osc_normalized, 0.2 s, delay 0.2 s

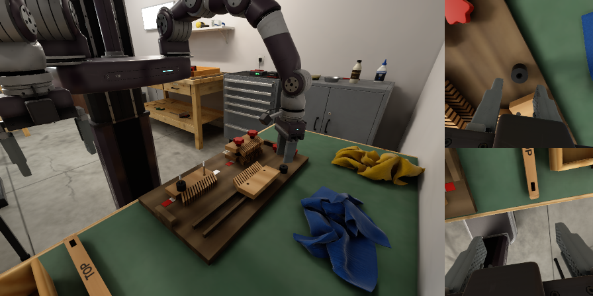R 299 -304 208, 0 0 -100, -2 -100 0, 94. L 546 197 83, -1 0 -100, 77 -64 -1, 42. Base. Camera 755 -355 395, -58 68 -46, 76 65 -1

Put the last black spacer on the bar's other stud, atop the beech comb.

[0.000, 0.000, 0.000, 0.000, 0.000, 0.000, -1.00, -0.002, 0.001, -0.003, 0.000, 0.000, 0.000, 0.10, 0.000, 0.000, 0.000]
